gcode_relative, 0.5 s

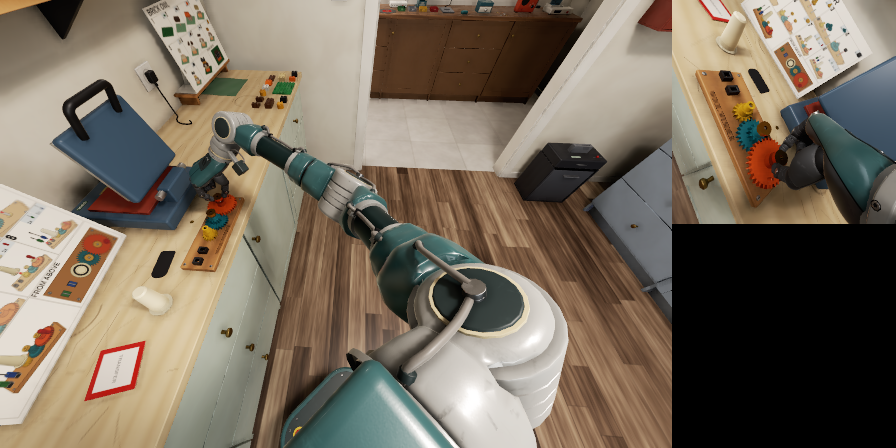R 696 -110 74, 16 -1 -99, 25 97 3, 9, tips 15 30 124, 15 63 125, 7 45 63, -10 43 56, -22 42 51. Base. Camera 111 -52 573, 45 -40 -80, -66 -75 0

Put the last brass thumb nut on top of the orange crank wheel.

G91 G1 X-0.9 Y1.2 Z-0.9 A0.0 B0.0 C0.0 S0.0
M100 (thumb) -1.5 0.0 0.1
